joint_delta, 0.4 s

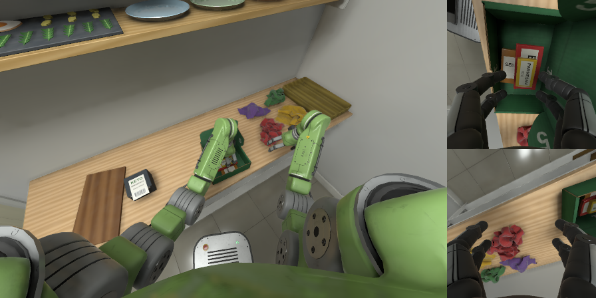R joints 28 -8 53 74 143 134 16, 513 -367 1027, 29 9 -95, -3 100 9, 110, tips 18 -63 147, 18 63 147, -18 63 147, -18 -63 147. L joints -33 17 27 67 130 135 5, 509 -81 977, 6 -4 -100, 93 37 4, 51, tips 18 35 146, 18 -33 146, -18 -33 146, -18 34 146. Torso joints 826. Base. Camera 105 -12 1661, 56 -7 -83, -13 -99 0

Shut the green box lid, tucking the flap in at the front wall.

R487516482510530471525499i500499500m500500500r500501500 L479278582743445575635533t500516500i500482500m500483500r500516500 B500500500
